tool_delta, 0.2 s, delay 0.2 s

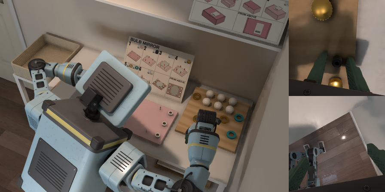R 265 1203 796, 0 100 0, 77 0 -64, 110. L -259 1446 1266, 1 100 1, 76 0 -65, 36. Base. Camera 1470, 2 74 68, 100 -2 0

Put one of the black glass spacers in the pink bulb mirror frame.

R500500500 L500500500501499500464 B500500500
